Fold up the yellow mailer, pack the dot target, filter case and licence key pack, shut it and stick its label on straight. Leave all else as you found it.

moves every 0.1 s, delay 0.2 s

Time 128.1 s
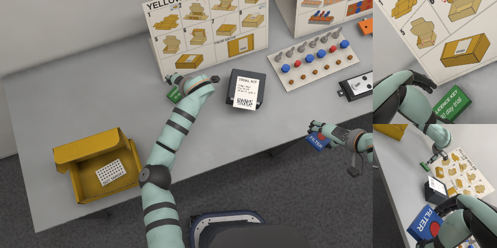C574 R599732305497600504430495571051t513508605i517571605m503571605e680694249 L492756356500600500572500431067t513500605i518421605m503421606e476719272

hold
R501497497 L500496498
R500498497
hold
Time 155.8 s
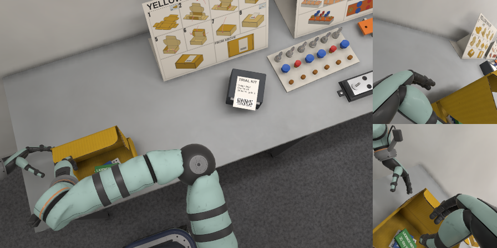C574 R423704276503600494464507593030t513518605i517561605m504561605e503669274 L392737288594529483499451413081t512511603i518412605m503410605e364730204

R480517555495500498500 L510502503
R487524538495500498500 L516504506
R495525516495500498500 L521506507
R501520502496500499500 L522506505
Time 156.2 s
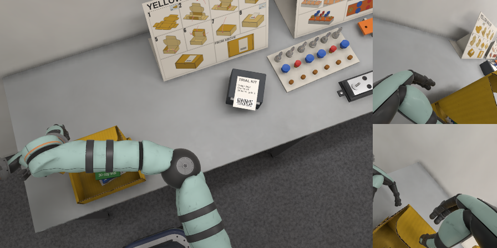C574 R415710297507598484465517592030t513518605i517561605m504561605e494679273 L396739290594529483499451413081t512511603i518412605m503410605e365731205

R504513496497500500500 L519506502
R506510490500500500500 L515506500
R509508484505500501500t499502499 L512506500
R512508475509500504500t499503499 L509507498
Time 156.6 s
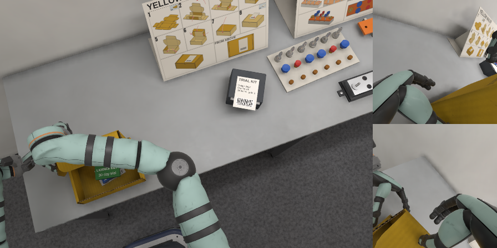C574 R416716295508598479465522591032t514516605i517561605m504561605e494682273 L404742291594529483499451413081t512511603i518412605m503410605e369734206

R515511467514500506500 L508509495
R517520462523500508500t499503500e520513505 L507513491
R516526463527500510500e512519502 L505515488t501498501
R510518476518500508500t498502500 L503509491
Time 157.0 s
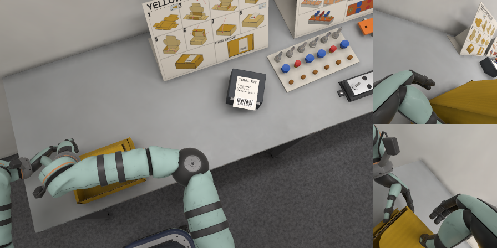C574 R421722283500600503464497593030t513518604i517561605m504561605e503685276 L407747289594529483499451413081t512512603i518412605m503410605e371737203

R504507490t499502500i500499500 L502502497t501499500
Lt501500500
Rm500499500
Rt499501500
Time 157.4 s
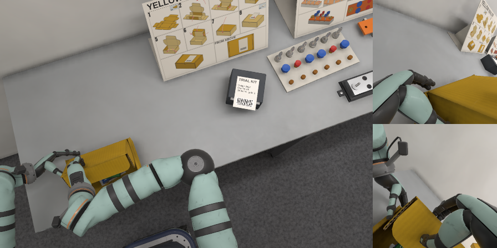C574 R423726278493598519465480592031t512518604i517561605m504562605e505688276 L407750287594529483499451413081t512511603i518412605m503410605e371739201

Ri501498500 L501498499
Rm500498500
L501498499
hold
Rt500502501 L502498499
Ri499499500
Rt500502500
Lt501500500
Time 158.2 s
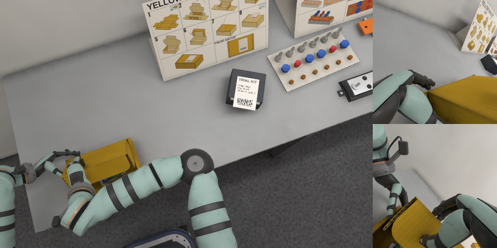C574 R423726278493598519465480592030t512518605i518561605m504561605e504688276 L408750287594529483499451413081t512511603i518412605m503410605e371739201

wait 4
Lt502499499
Rm499499499
hold
Lt503498500
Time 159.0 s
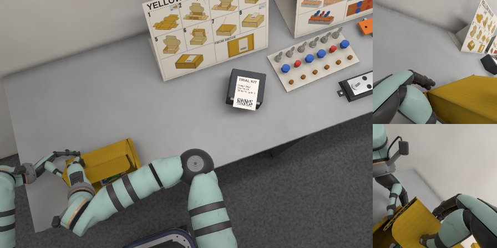C574 R423726278493598519465480592030t512518605i517561605m503560605e504688276 L408750287594529483499451413081t513510602i518412605m503410605e371739201

Ri501499500 Lt503497501
Rt501502499 Lt501495502
Rm501499500 Lt500494502
hold
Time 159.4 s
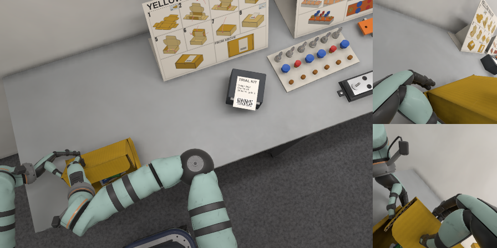C574 R423726278493598519465480592030t512518605i518561606m503561605e504688276 L408750287594529483499451413081t515509603i518412605m503410605e371739201

Lt499496501
hold
Rt500503500i499499499 Lt499499500
Rm500499500 Lt499500499
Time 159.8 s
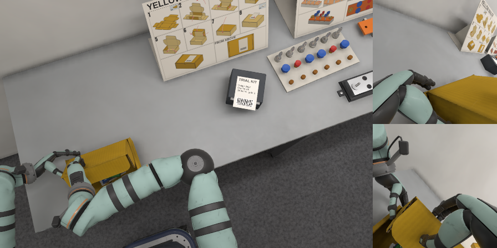C574 R423726278493598519465480592031t513518604i518561605m504561605e504688276 L408750287594529483499451413081t514505604i518412605m503410605e371739201

hold
hold
hold
hold
Ri500498500
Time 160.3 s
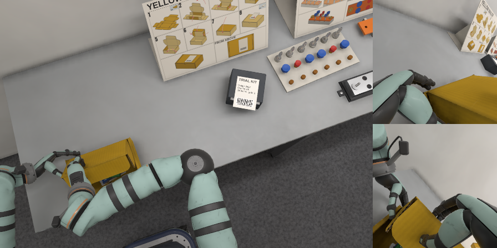C574 R423726278493598519465480592030t513518604i518561605m504561605e504688276 L408750287594529483499451413081t513505603i518412605m503410605e371739201

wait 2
Ri500498500
hold
Rt500503500 Lt501500500
Ri500499500
hold
Rm500499501
hold
R502502497502500501500 L499499499502502500500
R505512491510500504500 L494499499511511501500
R507521484517500507500 L490499498517518502500t500503501
R507523484518500507500t500503500m500499499 L492500498514514501500t499504501
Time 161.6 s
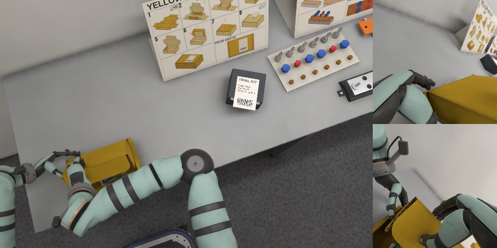C574 R424727277492597522465477591030t513518605i518561605m504561606e504690276 L407750287593530480496454411081t514505603i518412605m503410605e372738202

R506522487517500507500i501499501 L496501498507508501500
R504521489515499506500e497533492 L500504497t499502499
R504519490515499506500e501539490 L502507497
R505519490516500507500e503543487 L502506497501500500500t500501500
